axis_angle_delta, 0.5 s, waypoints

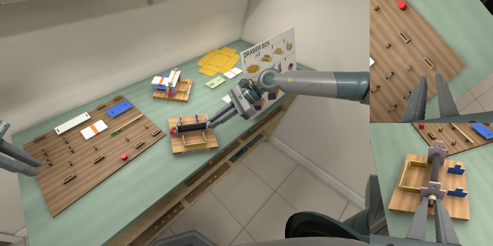R 535 -237 57, 5 70 -71, 100 -8 0, 14. L 446 354 124, -2 -21 -98, -100 8 0, 18. Base. Camera 130 -19 575, 63 -16 -76, -24 -97 0

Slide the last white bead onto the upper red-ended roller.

right position: -0.1 -0.4 0.4; rotation: 0.93 -0.36 0.03 0.6; gripper: 2.9
left position: -0.1 0.1 0.0; rotation: 0.67 -0.73 -0.14 0.5
